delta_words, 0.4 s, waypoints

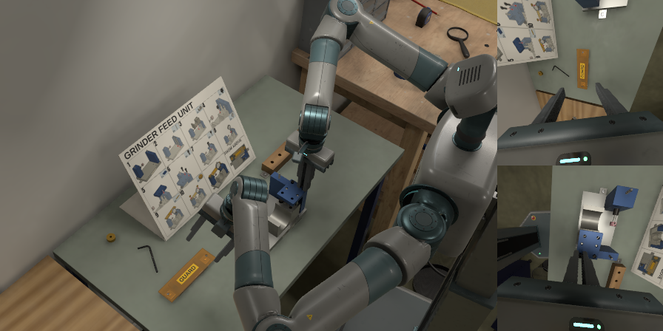R 213 1351 1101, 0 100 0, -79 0 62, 9. L -56 1299 851, -39 92 6, 81 37 -46, 77. Camera 1487, 3 76 65, 100 -4 0

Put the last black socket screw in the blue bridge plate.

R down 13 close 9 L right 0
